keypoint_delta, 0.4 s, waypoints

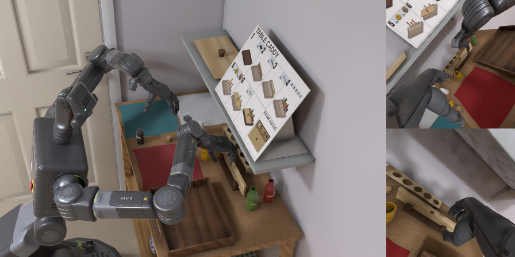R 140 1329 1416, 18 98 5, 94 -19 28, 42, tips 15 19 124, 21 75 126, 4 76 125, -12 75 122, -28 78 109. L -102 1225 1566, 0 100 0, -100 0 9, 96, tips 15 12 123, 21 -106 124, 4 -106 125, -13 -107 122, -28 -104 102. Base. Camera 1468, 1 64 77, 100 -2 0

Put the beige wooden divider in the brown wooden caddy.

R554543539481499495491505498t499500500m500500500r500500500l500500500 L500500500 B500500500
